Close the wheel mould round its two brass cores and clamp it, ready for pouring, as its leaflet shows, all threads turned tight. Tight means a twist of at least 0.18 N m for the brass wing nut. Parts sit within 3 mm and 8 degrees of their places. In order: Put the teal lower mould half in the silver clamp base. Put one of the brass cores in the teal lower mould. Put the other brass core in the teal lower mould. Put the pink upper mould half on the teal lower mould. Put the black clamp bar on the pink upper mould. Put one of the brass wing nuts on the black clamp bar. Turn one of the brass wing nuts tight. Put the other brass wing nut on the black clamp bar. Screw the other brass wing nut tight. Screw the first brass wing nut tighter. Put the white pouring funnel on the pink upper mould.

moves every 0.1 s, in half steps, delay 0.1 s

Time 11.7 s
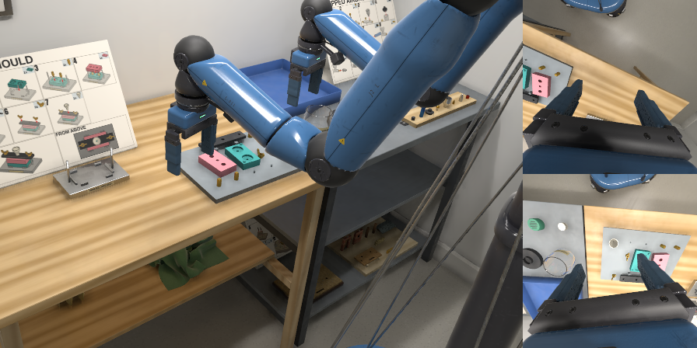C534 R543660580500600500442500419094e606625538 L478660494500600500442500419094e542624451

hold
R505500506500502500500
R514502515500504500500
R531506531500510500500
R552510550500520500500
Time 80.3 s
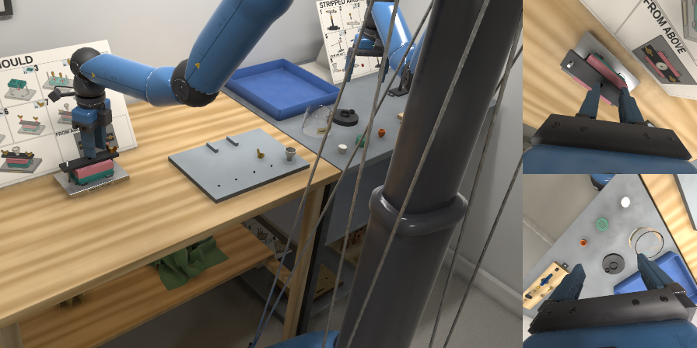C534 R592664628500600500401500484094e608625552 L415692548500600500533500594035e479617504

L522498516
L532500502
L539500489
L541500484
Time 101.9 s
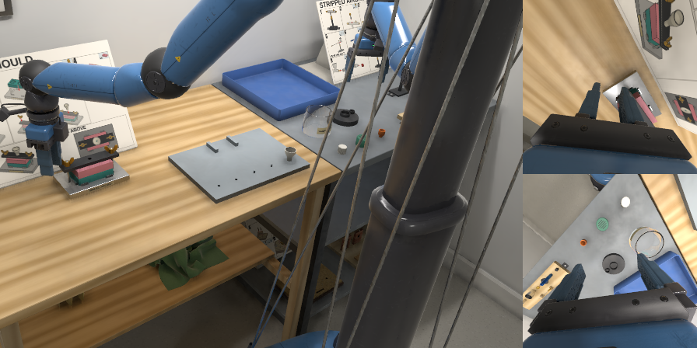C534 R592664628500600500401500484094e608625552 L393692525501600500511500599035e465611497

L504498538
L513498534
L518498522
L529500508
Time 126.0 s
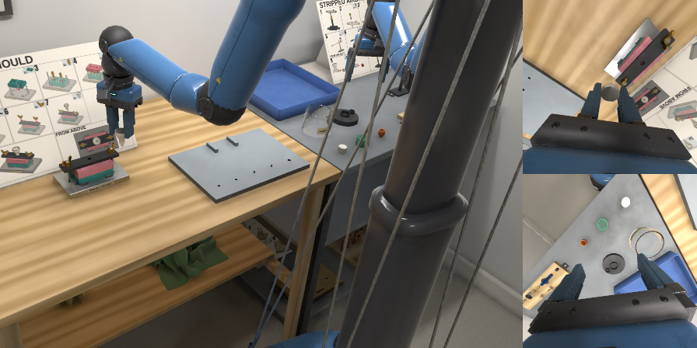C534 R592664628500600500401500484094e608625552 L426678546500600500407500536031e488622498

L433512482
L453518486
L474520493
L490516498
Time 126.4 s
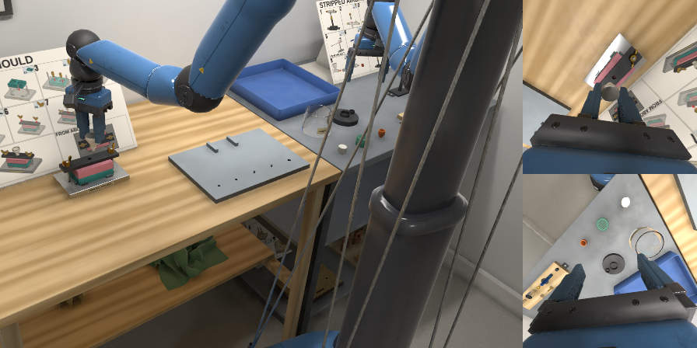C534 R592664628500600500401500484094e608625552 L412682542500600500407500536031e480619500

L497508499
hold
hold
hold
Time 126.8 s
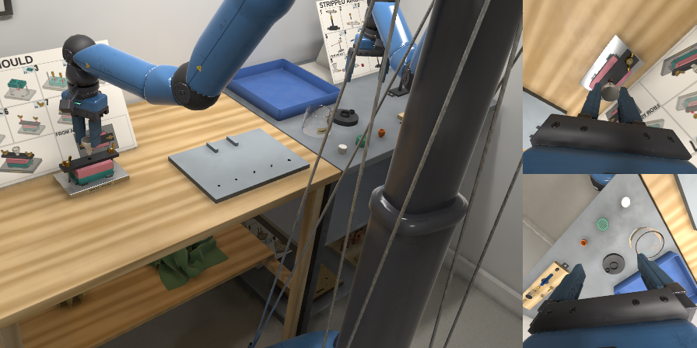C534 R592664628500600500401500484094e608625552 L412683542500600500407500536031e480619500

hold
L500500500
L500504500
L500506500
L500508500
L500510500
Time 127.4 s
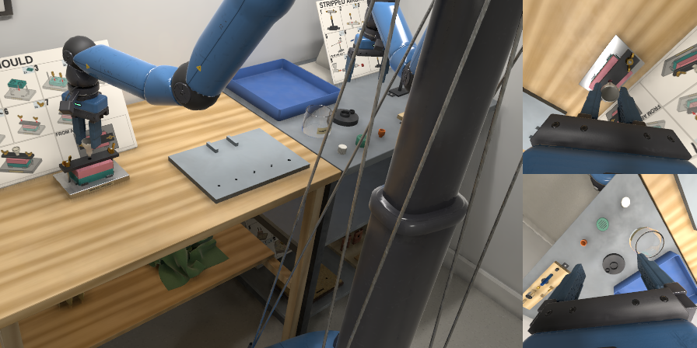C534 R592664628500600500401500484094e608625552 L412684542500600500407500536031e479618500

L500510500
L502510499
L500510500
L500510500
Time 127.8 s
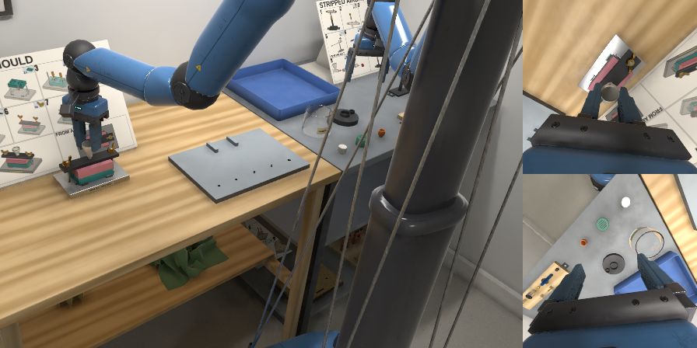C534 R592664628500600500401500484094e608625552 L412687542500600500407500536031e479618500

L500508500502498499500
hold
L502502499500500500500
hold
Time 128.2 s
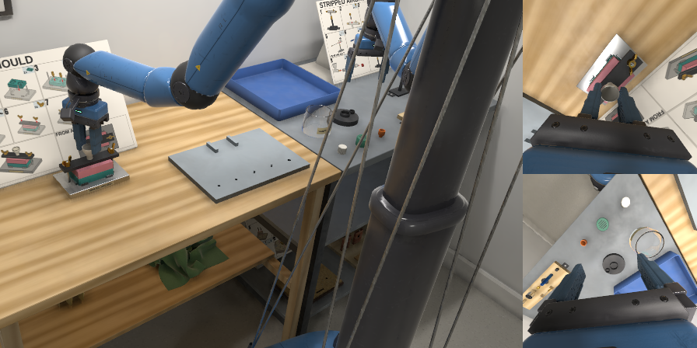C534 R592664628500600500401500484094e608625552 L412688542500600500406500535031e479618500

hold
L500500500500500500511
hold
hold
hold
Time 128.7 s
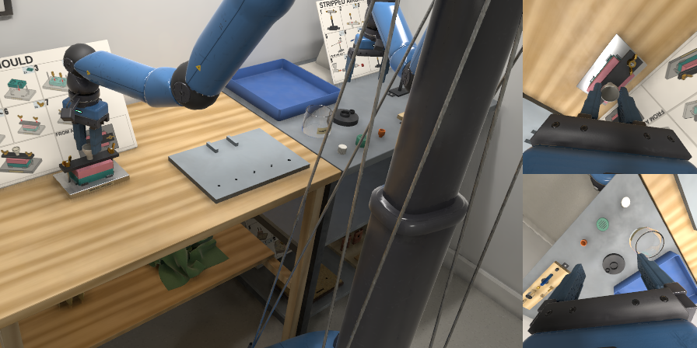C534 R592664628500600500401500484094e608625552 L412688542500600500406500535031e479618500

hold
hold
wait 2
L500486500
L504472498
